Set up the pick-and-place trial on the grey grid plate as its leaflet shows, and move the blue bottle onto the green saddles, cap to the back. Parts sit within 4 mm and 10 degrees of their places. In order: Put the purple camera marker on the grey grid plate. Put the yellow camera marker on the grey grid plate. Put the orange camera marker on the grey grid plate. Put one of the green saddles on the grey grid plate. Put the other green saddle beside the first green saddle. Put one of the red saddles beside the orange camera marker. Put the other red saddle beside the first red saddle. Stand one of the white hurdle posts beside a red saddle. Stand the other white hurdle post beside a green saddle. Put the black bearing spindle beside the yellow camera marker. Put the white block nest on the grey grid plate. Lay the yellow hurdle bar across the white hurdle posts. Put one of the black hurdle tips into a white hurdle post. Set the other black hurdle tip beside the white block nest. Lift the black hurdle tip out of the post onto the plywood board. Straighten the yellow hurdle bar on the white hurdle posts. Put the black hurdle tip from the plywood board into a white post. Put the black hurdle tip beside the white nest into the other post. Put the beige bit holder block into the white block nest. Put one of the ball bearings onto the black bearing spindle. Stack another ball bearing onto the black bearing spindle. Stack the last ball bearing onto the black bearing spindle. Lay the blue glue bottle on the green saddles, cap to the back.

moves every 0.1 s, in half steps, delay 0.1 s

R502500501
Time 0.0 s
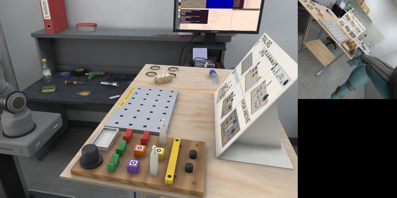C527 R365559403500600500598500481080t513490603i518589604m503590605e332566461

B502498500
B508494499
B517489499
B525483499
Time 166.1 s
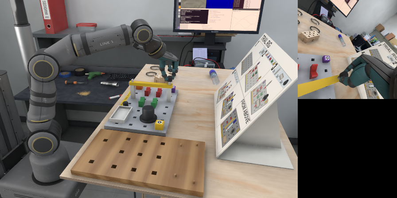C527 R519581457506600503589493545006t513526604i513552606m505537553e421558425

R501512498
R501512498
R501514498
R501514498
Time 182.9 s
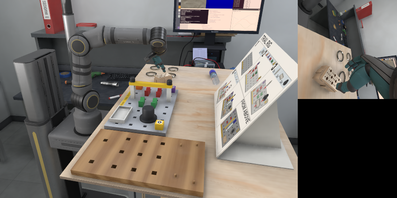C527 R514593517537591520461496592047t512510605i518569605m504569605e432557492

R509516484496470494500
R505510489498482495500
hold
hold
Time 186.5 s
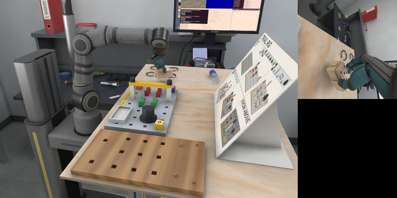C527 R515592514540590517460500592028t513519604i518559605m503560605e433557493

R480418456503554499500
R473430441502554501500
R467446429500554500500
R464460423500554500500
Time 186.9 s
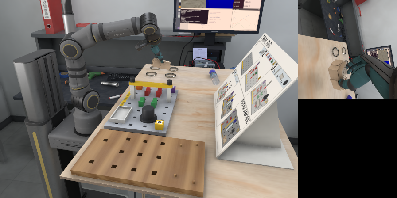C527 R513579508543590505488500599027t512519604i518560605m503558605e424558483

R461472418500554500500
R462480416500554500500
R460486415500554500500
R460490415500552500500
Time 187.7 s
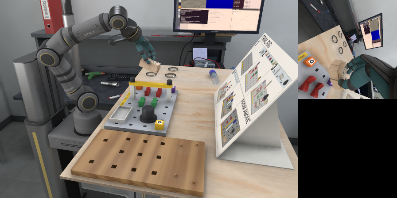C527 R500572481540590481544499590027t512519604i518560605m503558605e404563478

R464496412499554502500
R463498414500554500500
R462498412500554500500
R462498412500554500500
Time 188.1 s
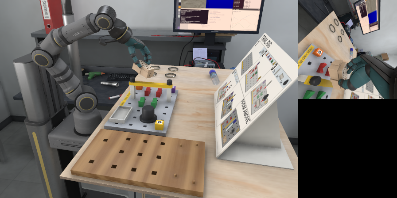C527 R494572468532590471568500573027t512519604i518560605m503558605e397565482

R462498412500554500500
R464500412499554502500
R464504412499554502500
R464508412499554502500
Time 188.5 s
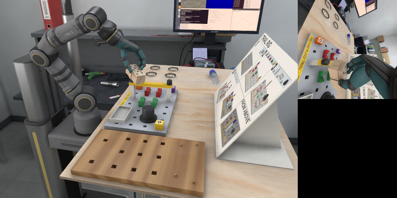C527 R487572454522590463587499550027t512519604i518560605m503558605e394565487

R466518413500554500500
R467526416498554499500
R471544426500554500500e506494546
R475558437499554502500e512492558
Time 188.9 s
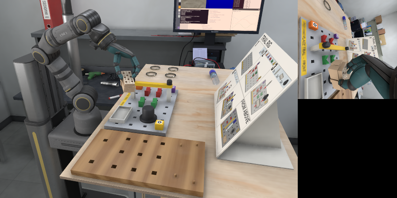C527 R481574440510590458597499523027t512519604i518560605m503558605e394565492

R483574453499552502500e513492560
R491584470499552502500
R496580483500544500500
R501568492500534500500
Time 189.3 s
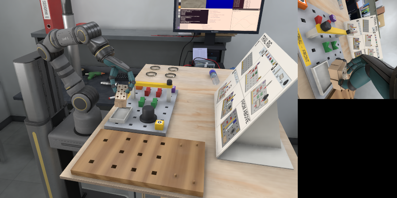C527 R477584432497590457600500494027t512519604i518560605m503558605e396564500

R502544496
hold
R503508499500504500500
hold
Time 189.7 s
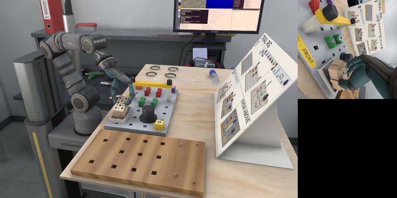C527 R476593431491590458598500480027t512519604i518560605m503558605e397564504

hold
hold
hold
Re514496519
Re529492534
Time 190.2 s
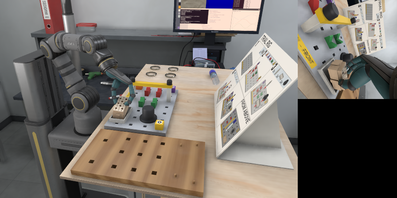C527 R476593431491590458598500479027t512519604i518560605m503558605e397564505

Re543490547
Rt503517496i499486496m501495499e550492550
Re553494549
Re554494547
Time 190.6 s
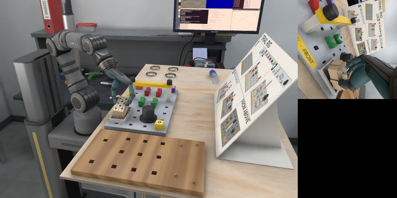C527 R476593431491590458598500479027t512519604i518560605m503558605e403562510

Re555496544
Re556498542
R501502498e559500539
Re562502538
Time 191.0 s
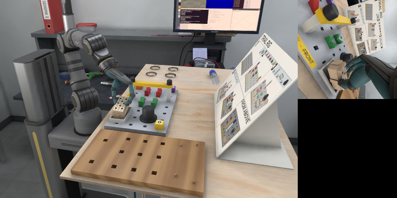C527 R476593431491590458598500479027t513519604i518559605m504558605e411562517

Re565506537
Re566508533
Re570510530
R503502499496500500500e562512529
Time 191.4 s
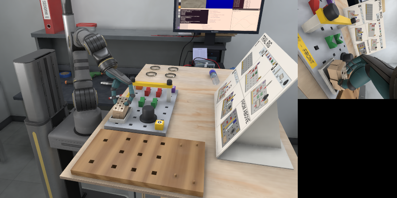C527 R476593431491590458598500479027t513519604i518559605m504558605e421562523

R503502499489502500500e540516533
R502502501483502499500
R499502502477502497500
R501502503475502498500
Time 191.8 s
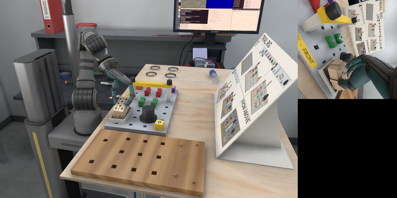C527 R476593431491588454598499478027t513519604i518559605m504558605e429564528

R500502504475502498500t501517495e496526540
R500502504475502498500e501528542
R500502504475502498500
R499504502477502497500e505526535
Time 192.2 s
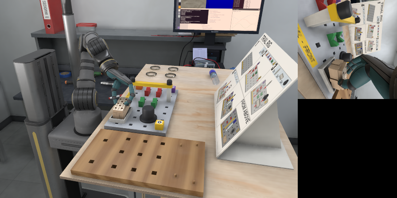C527 R476593431492581442597494478027t513519604i518559605m504558605e428568534

R500506500
R501510498492500499500
R501512498
R501512498
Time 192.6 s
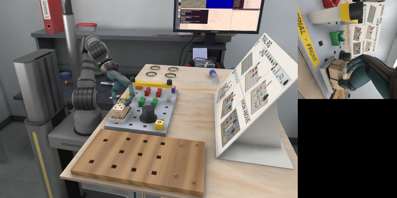C527 R476594432492575435597491478027t513519604i518559605m504558605e429571538

R501512498
R501512498
R501500498
hold
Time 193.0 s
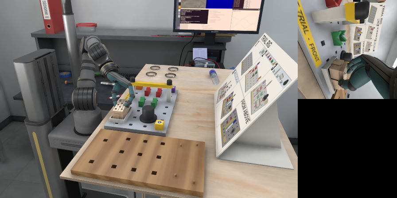C527 R476595432492575434597490478027t512519604i517559605m504558605e428572539

hold
hold
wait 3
R503492499
R501484498
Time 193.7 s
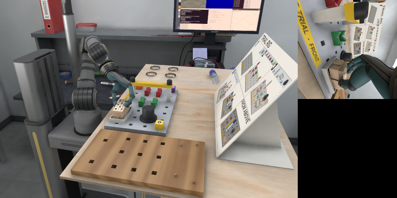C527 R476595432492575434597491478027t512519604i517559605m504558605e428572539

R501484498
hold
hold
hold
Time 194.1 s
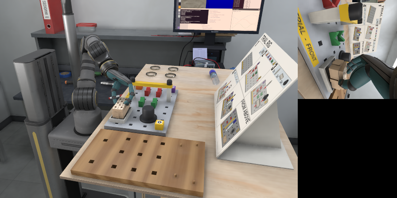C527 R476593432492575434597491478027t512519604i517559605m504558605e428571539

hold
R503500499497500501500
R503500499493500501500
R503502499486500503500
R503502499484500502500e505516519
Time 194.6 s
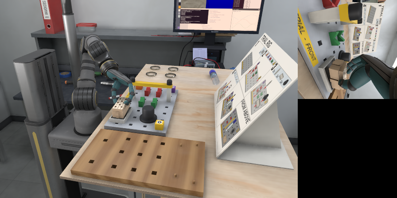C527 R476593432492574433597491478027t512519604i517559605m504558605e428572539

R503506499486502503500
R503508499
R503512499
R501512498
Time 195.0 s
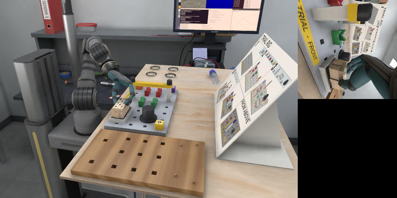C527 R476594432491569428597490478027t512519604i517559605m504558605e429574542

R501512498
R501512498
R503510499
hold
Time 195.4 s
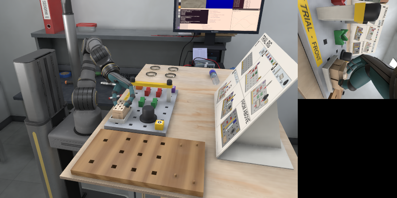C527 R476595432490568428597490478027t512519604i517559605m504558605e428574542

hold
R501502498
hold
hold
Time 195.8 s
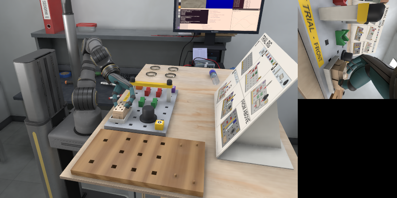C527 R476596432490568428597490478027t512519604i517559605m504558605e428574542

Rt502513498i500490498m500496499
R502498496t501504499i500496499m500499499
Rt500499500i500501500m500501500
Rt500499500i500501500m500502500
Rt500499500i500502500m500503500
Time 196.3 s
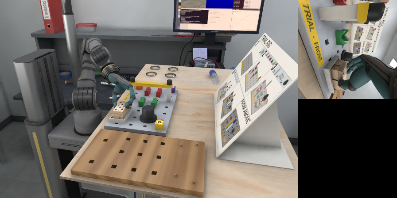C527 R476596431490568428597490478029t512517604i518561605m504558605e428574542

R501496498500498500500t500498500i500502500m500503500
R500474500504496502500t500495500i500506500m500507500
R502448505508492501500t500489500i500510500m500511500
R507422525514488502500t500485500i500515500m500516500e510490487
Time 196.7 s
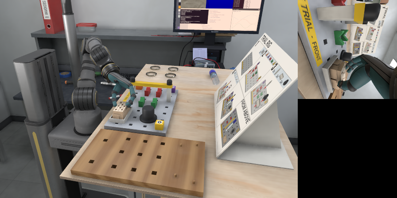C527 R476594432491569428597491479037t512514604i518565605m504564605e428574541

R513412551520484504500t500486500i500513500m500514500e508494491
R520426585524480506500e502506505
R526450611525478507500e491516516
R530474626527478507500e492526529
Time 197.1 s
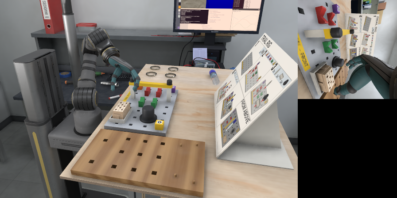C527 R479582440496576435599494487066t512500604i518579606m504579605e429573540

R532492634527478507500e492532534
R533502636527478507500e496536535
R534510639528478506500e498540534
R534512637528478506500e494536530
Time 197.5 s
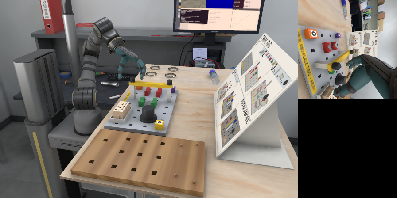C527 R484581462500584445600499498068t512498604i518579606m504579605e428578545

R534514637528478506500e495534526
R534514637530476506500e494532524
R534514637529476508500e496530520
R534514637529476508500e492528518
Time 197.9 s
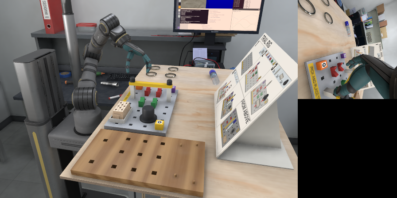C527 R489583484503591458599501510068t512498604i518579606m504579605e427584550

R534514637527478507500e493526517
R533514636528478506500e494524515
R533516636530478506500e496524514
R534518637530476506500e494522513
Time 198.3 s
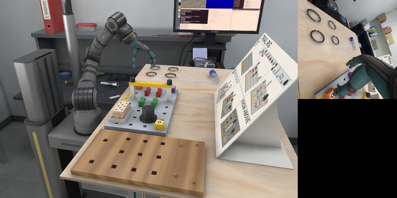C527 R494585506504596472597503522068t512498604i518579606m504579605e427588553

R534522637530476506500e497522512
R533530634528476506500e491520511
R532540627528478506500e494528515
R526558605526480505500e497538518
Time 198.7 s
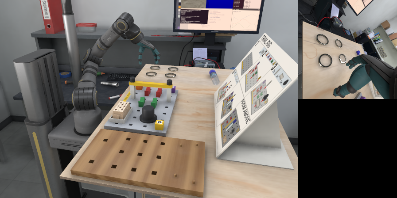C527 R500588528503599487594502535068t512498604i518579606m504579605e426592555

R521572577524482504500e497542518
R513572545520484504500e495538515
R508560521e501534513
R504540506508494501500e502526510
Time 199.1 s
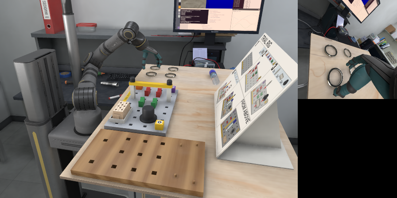C527 R503599540501600499590500544068t512498604i518579606m504579605e425597557

Re504516506
hold
hold
hold
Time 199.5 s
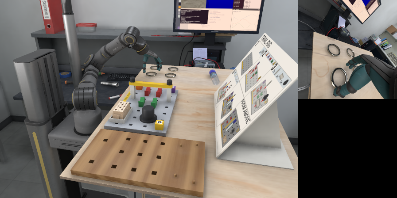C527 R503603541501600501589499545068t512498604i518579606m504579605e426601559

R501510498
R501520498
R499526497
R500524496
R502516496
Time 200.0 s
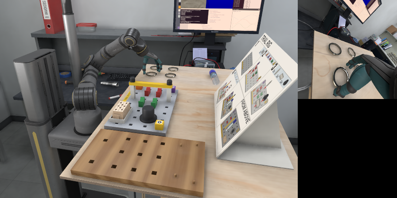C527 R503605541501600501589499545068t512498604i518579606m504579605e425602559

hold
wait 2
Rt501506501i500496500m499495501
R501500498
Rt501506500
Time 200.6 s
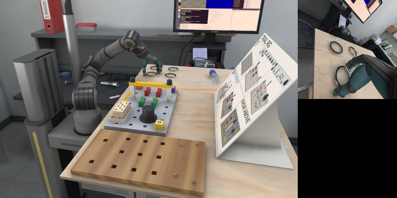C527 R503607541501600501589498545066t512499604i518578606m504579605e424603559

Ri500496500m500495500
Rt500504500i500496500m500495500
R502500496t500505500i500496500
Rt500506500i500496500m500495500
Ri500496500m500495500
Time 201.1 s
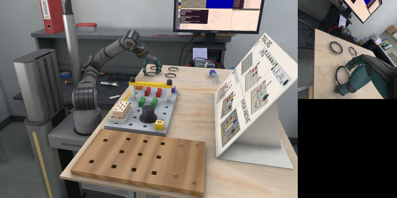C527 R503607541501600501589498545055t513504604i518572606m503573605e424603559

Rt500499500i500501500m500495500
Rt500503500i500499500m500499500
Rt500506500i500497500
Rt500507500
Rm500499500
R501498498m500498500
R501490498
R502482496
R501466492
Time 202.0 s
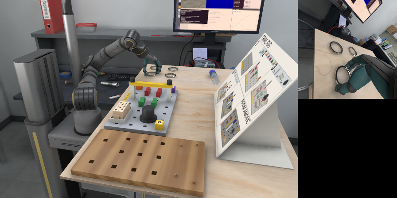C527 R503606541501600501589499545053t513506604i518572605m503572606e424602559

R502452481
R500442454e510440476
R499438421e511422464
R498444390e515412454
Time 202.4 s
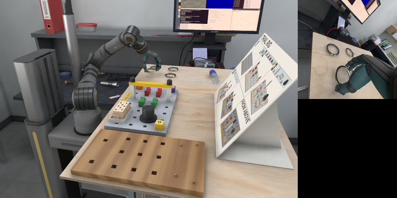C527 R503600539501600501589499545053t513506604i518572605m503572606e426597558

R499450367e524410445
R498458353e525408437
R498462349e522408424
R497466346e525412417
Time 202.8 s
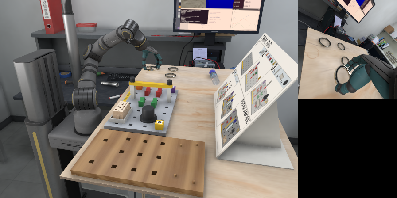C527 R502592521501600501589498545053t513506604i518572605m503572606e428583550

R498470344e532420411
R496470343e536428407
R498470344e537434400
R496470343e530438391
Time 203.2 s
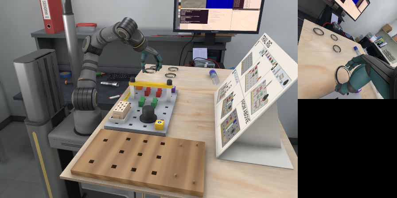C527 R502587497501600501589499545053t513506604i518572605m503572606e433570536

R498470344e522444379
R498470344e510450367
R497470346e496458354
R495470345e479468338
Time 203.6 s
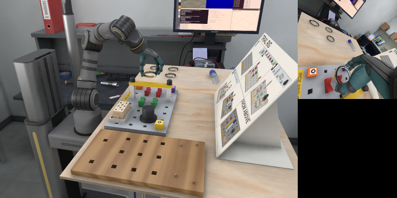C527 R501582473501600502589499545053t513506604i518572605m503572606e437561518

R495470345
R495474345
R497484346499500497500
R499508356
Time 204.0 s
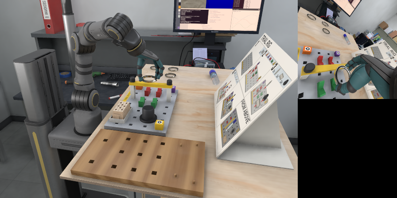C527 R500578449500600501589499546053t513506604i518572605m503572606e432557491

R501534372
R503558408
R502570444
R500566474
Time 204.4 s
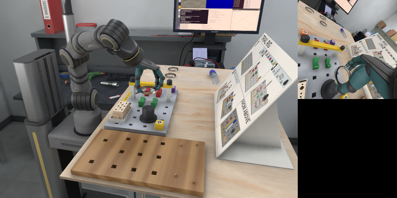C527 R499581428501600502589498546053t513506604i518572605m503572606e430563468

R500552489
R500534496
hold
hold
